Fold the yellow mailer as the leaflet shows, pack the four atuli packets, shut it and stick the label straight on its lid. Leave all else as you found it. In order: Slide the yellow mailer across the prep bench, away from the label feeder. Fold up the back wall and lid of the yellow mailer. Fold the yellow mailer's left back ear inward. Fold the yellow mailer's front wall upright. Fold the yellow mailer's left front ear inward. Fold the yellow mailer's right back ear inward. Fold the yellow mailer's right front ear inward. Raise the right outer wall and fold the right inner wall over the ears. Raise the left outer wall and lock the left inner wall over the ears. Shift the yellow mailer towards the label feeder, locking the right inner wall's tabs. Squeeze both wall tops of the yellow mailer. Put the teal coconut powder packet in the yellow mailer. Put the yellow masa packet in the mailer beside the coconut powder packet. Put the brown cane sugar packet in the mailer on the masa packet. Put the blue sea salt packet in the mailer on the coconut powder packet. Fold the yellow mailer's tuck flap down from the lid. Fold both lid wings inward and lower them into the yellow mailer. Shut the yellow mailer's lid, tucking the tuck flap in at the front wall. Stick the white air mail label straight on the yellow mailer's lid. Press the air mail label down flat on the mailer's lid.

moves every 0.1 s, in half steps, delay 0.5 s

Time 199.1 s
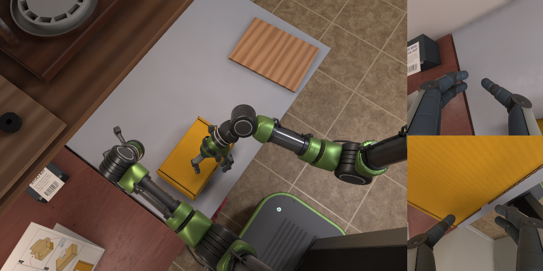C571 R506784316491594467596517522063t500459645i512539647m488539646e609750309 L425781323444579527579540547024t500520644i512479646m488479646e511734248

R507442601500456533500t500506499i500495499m500495499 L417470384457562575500
R511440599501460536500t500503500i500497500m500498500 L439478395457554565500
R516438598501462539500t500505499i500496499m500496499 L461486423464540546500
R519436597505462541500t500512496i500490497m500491498 L483492456
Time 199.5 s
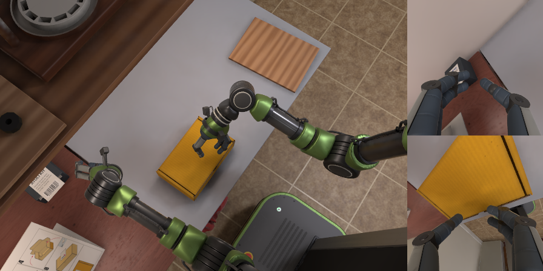C571 R505776331489593464586528544037t500472646i512526647m488526647e600748316 L403776309426553540564574520023t500520645i512480646m488480646e509735241

R518446580505470534500t500502500i500498500m500499500
R513466551502480523500t500506498i500494499m500495499
R508484521501492510500t500495502i500504501m500503501 L501498498499500502500
Ri500503501m500502501
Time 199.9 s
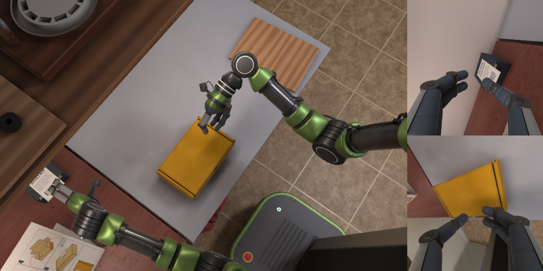C571 R506767347480590461566542562024t500479645i512520647m488520646e594745326 L391771292424535555533593485025t500522646i512479647m488480646e509737233

Rt500495502
hold
R501502498 L503500499
R500510500e496508502 L502508501e497508501
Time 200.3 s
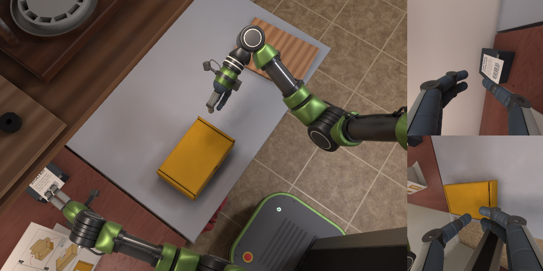C571 R508760358471586459549550571012t500486644i512514645m488515645e592742333 L390771290425535556528594479025t500522646i512479647m488480646e509737232

R501526498e496524502 L503524499e497524501
R503542499e496540502 L503540499e497540501
R503550499e496550502 L503548499e497550501
R503544499e496546502 L501544498e497546501
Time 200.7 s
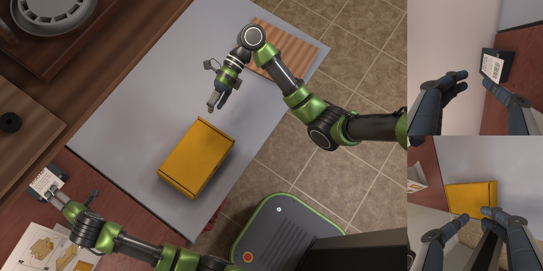C571 R508760358471587459549550571020t500481645i512518646m488518646e592742333 L390771290425534556527594479025t500522646i512479647m488480646e509737232

R501528498e496532502 L500528500e497532501
hold
L503502499
R503500499
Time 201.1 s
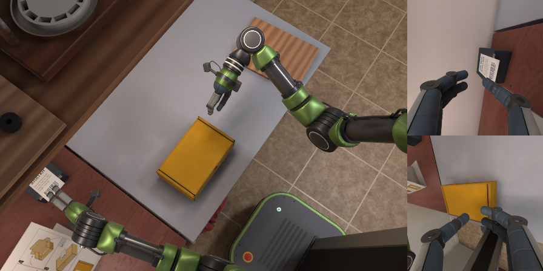C571 R508766358471587459550550571020t500481646i512518646m488518646e592748333 L390777290425535556528594479025t500522646i512479647m488480646e509743232

hold
hold
hold
L497526505510500514500
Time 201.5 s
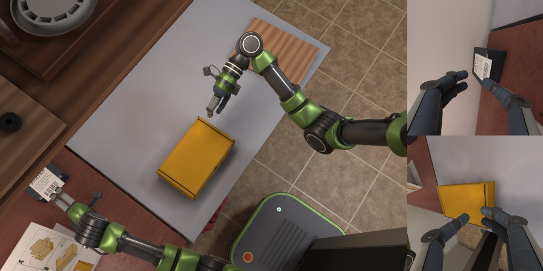C571 R508769358471587459550550571020t500481646i512518646m488518646e592752333 L390780290425534556527594479025t500522646i512479647m488480646e509747232

L492552509521500527500
L488570511529500537500
L485568512529500537500t500496500i500504500m500504500
L483554513523500531500t500495500i500505500
L476538516517498522500t500495500i500505500m500505500
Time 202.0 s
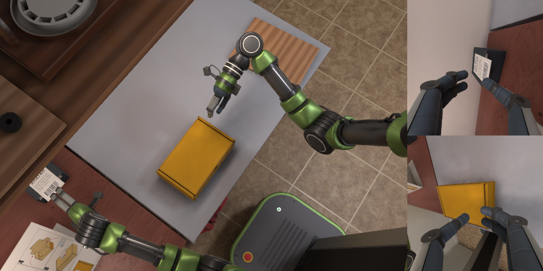C571 R508770358471587459550550571020t500481646i512518646m488518646e592752333 L390781290425534556527594479025t500522646i512479647m488480646e509747232

L471522520509498515500t500498500i500502500m500501500
L470510521506498509500t500496498i500503499m500503499
L478504517t500496500i500503500m500503500
Lt500495500i500505500m500504500
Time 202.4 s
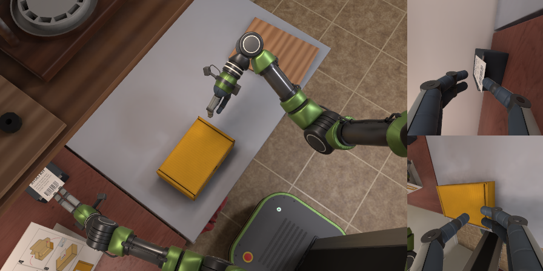C571 R508769358471587459550550571020t500481646i512518646m488518646e592752333 L388791292421511560509599493022t500520646i512480647m488481646e510747232

Lt500497501m500504501
Lt500496500i500505500m500504500
Lt500495500i500505500m500505500
Lt500495500i500505500m500505500
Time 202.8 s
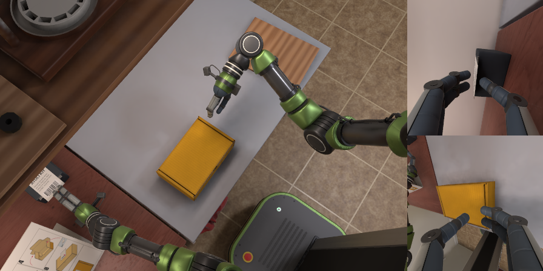C571 R508770358471587459550550571020t500481646i512518646m488518646e592752333 L383794296420501560501600500014t500516645i512484646m488484646e502742235

Lt500495500i500505500m500505500
Li500505500m500505500
Lt500496498i500503498m500503498
Lt500492495i500507496m500506496
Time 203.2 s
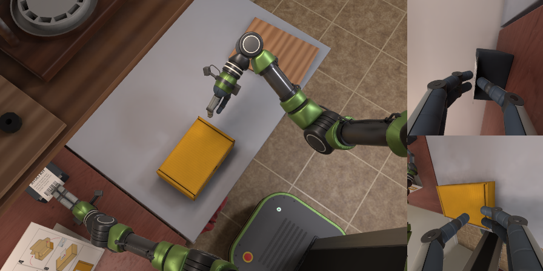C571 R508769358471587459550550571020t500481646i512518646m488518646e592752333 L382795296420500559500600500005t500511645i512489647m488489647e501741236

Lt500487493i500509495m500509495
hold
hold
Li500509496
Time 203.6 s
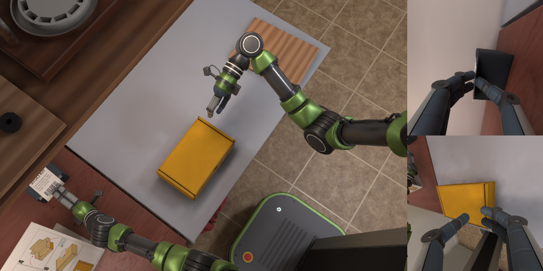C571 R508770358471587459550550571020t500481646i512518646m488518646e592752333 L382795296420500559500600500000t500508646i512493647m488492647e501741236

Lt500489495
L505488496
L509470494498500499500t500490495
L517446487496500495500
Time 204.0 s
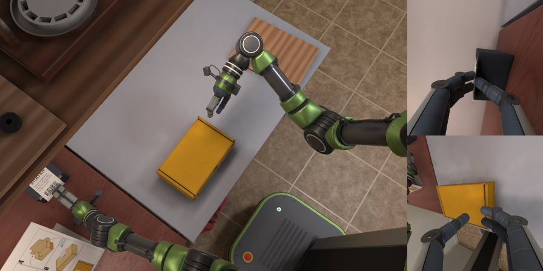C571 R508770358471587459550550571020t500481646i512518646m488518646e592752333 L382795297420500559500600500000t500506645i512493646m488493646e501741236

L529426480494500491500
L544416483491500487500t500495498i500505498m500507497
L563418495491500485500t500496499i500503499m500506498
L592430516490498482500t500495497i500504498
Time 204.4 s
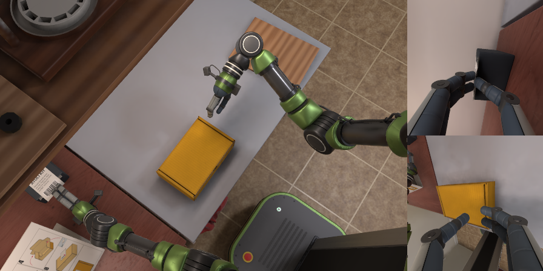C571 R508770358471587459550550571020t500481646i512518646m488518646e592752333 L382793296420501560501600500000t500504644i512494646m488493646e502742235

L620446538488496481500t500493497i500506498m500507497
L644462553487492483500t500492496i500506497
L658474560485490486500
L663482561484488492500
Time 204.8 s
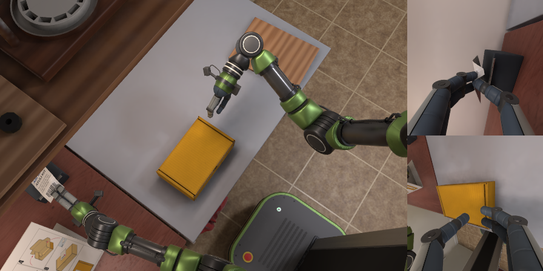C571 R508769358471587459550550571020t500481646i512518646m488518646e592752333 L388782294420509560507600495000t500504644i512496645m488494645e512749232

L666488560483488497500
L665490557484490499500
L666490555487492501500
L667490551492494502500
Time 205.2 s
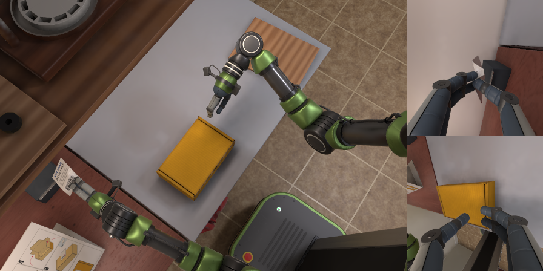C571 R508770358471587459550550571020t500481646i512518646m488518646e592752333 L409775301420521555518598489000t500503644i512496645m488495646e526755231

L669488548496496502500
L668488545500498500500
L667486542503500499500
L666486541507504497500
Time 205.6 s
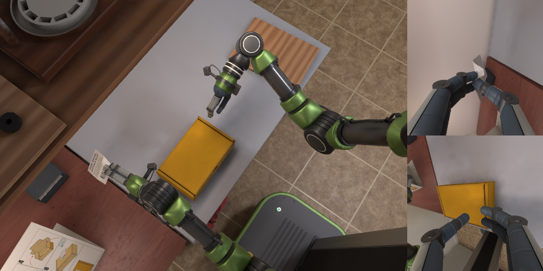C571 R508770358471587459550550571020t500481646i512518646m488518646e592752333 L436773310417528548521596481000t500503644i512496645m488495646e540758229

L667486539508508498500
L667486539511510498500
L668486538512514500500
L646488531510514499500
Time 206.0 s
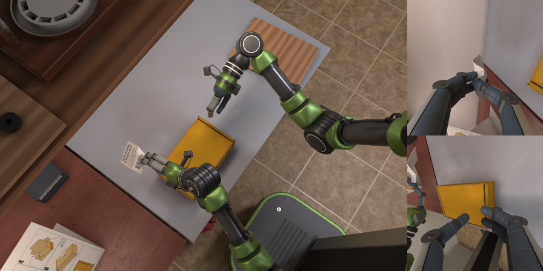C571 R508770358471586459550550571020t500481646i512518646m488518646e592752333 L463771318415528545521596480000t500503644i512496645m488495646e549759224

L609490522507512500500
L565494513504508500500
L532496506i500505498m500508496
hold
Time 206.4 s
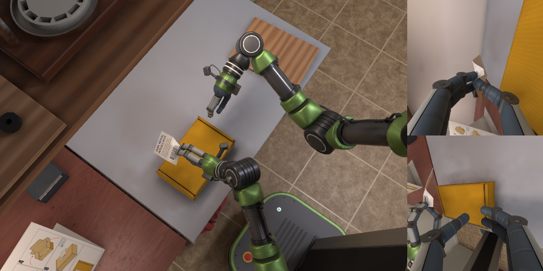C571 R508770358471586459550550571020t500481646i512518646m488518646e592752333 L490769325418526550521596484000t500503644i512496645m488495646e553760219

hold
hold
L504504498485508512500
L504510498470514521500
